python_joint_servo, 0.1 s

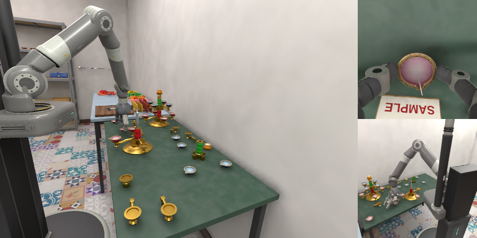R joints -30 42 27 113 -42 37 -38, 358 398 53, -1 2 -100, -30 95 2, 49, tips 0 -38 176, 30 110 169, 0 35 178, -30 111 168. Torso joints 733. Base. Camera 493 -761 455, 20 94 -28, 98 -19 5
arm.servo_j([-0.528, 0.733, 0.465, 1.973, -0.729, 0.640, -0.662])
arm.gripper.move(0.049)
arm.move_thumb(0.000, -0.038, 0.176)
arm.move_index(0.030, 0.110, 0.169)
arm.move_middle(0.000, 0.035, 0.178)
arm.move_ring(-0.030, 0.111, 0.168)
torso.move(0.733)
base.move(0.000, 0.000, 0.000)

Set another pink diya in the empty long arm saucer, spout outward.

arm.servo_j([-0.477, 0.647, 0.496, 1.972, -0.666, 0.724, -0.660])
arm.gripper.move(0.035)
arm.move_thumb(0.000, -0.031, 0.175)
arm.move_index(0.030, 0.109, 0.170)
arm.move_middle(0.000, 0.024, 0.176)
arm.move_ring(-0.030, 0.108, 0.170)
